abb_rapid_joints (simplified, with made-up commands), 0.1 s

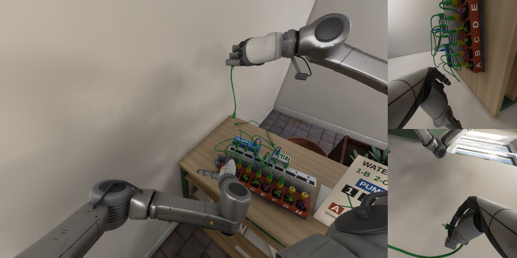R joints 25 90 -11 109 -49 35 71, 598 -322 531, 91 13 -40, -12 99 5, 0, tips 18 40 122, 20 62 124, 7 49 66, -11 47 59. L joints 58 -5 -96 95 -12 -96 26, 477 -225 163, 80 37 -48, -39 92 5, 73, tips 9 10 133, 16 -112 134, 7 -47 80, -11 -43 71. Torso joints 809. Base. Head -19 42. Camera 134 -31 714, 70 -24 -67, -32 -95 0
T_ROB_R: MoveAbsJ [25.0,90.2,-10.7,109.0,-48.8,34.9,70.8], v10, fine, tool0;
T_ROB_R: g_MoveTo 0.0;
T_ROB_R: Set_thumb [17.9,39.7,121.5];
T_ROB_R: Set_index [19.5,61.8,123.7];
T_ROB_R: Set_middle [7.0,48.9,66.3];
T_ROB_R: Set_ring [-11.0,47.3,58.9];
T_ROB_L: MoveAbsJ [57.9,-4.8,-96.1,95.4,-11.6,-96.5,26.0], v10, fine, tool0;
T_ROB_L: g_MoveTo 73.5;
T_ROB_L: Set_thumb [8.8,10.0,133.0];
T_ROB_L: Set_index [16.4,-112.3,134.0];
T_ROB_L: Set_middle [6.8,-47.0,80.3];
T_ROB_L: Set_ring [-10.8,-43.4,71.3];
Set_torso [808.9];
Set_base [0.0,0.0,0.0];
Set_head [-18.8,41.9];

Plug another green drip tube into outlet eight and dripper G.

T_ROB_R: MoveAbsJ [25.1,90.2,-10.7,109.0,-48.8,34.9,70.9], v10, fine, tool0;
T_ROB_R: Set_thumb [18.9,51.6,116.4];
T_ROB_R: Set_index [21.2,50.1,117.8];
T_ROB_R: Set_middle [7.0,49.2,67.1];
T_ROB_R: Set_ring [-11.0,47.3,59.9];
T_ROB_L: Set_thumb [8.9,9.8,132.7];
T_ROB_L: Set_index [16.5,-112.5,134.0];
T_ROB_L: Set_middle [7.0,-46.9,80.0];
T_ROB_L: Set_ring [-10.8,-43.1,70.5];
Set_head [-18.7,41.9];
